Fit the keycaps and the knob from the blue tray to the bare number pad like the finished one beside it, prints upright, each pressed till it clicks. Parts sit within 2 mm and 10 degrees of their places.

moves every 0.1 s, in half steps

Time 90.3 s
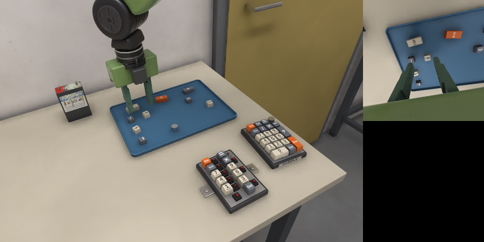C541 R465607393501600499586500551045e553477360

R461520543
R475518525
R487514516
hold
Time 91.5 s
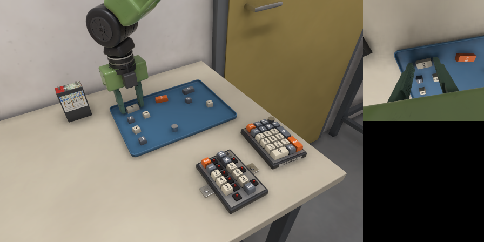C541 R458615400500600500586500551045e547486364

hold
R500502500500500500460
R500500500500500500460
R500500500500500500460
hold
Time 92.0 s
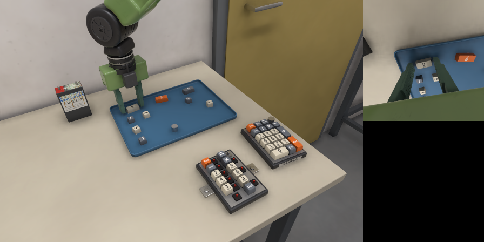C541 R458614400500600500586500551045e547486364

hold
R500500500500500500460
R500500500500500500465
hold
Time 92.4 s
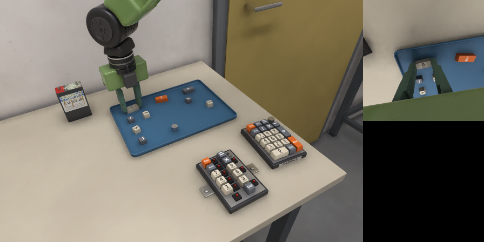C541 R458615400500600500586500551034e547486364

R500494500
R500486500
R507476493
R516470481
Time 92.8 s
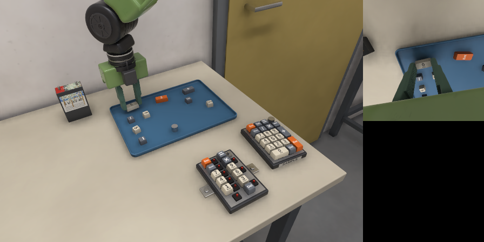C541 R459612399500600500586500551034e548484364

R530464461500502500500
R546466444
R557474430
R560486422500502500500
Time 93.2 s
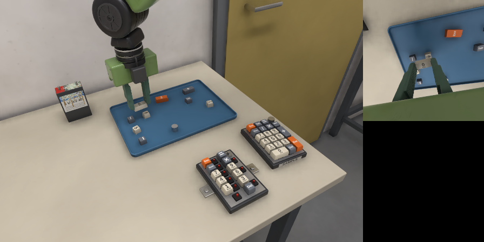C541 R468605388499600500586501551034e556473356

R563496421
R564498423500502498500
R562500423498502498500
R563500421498502500500
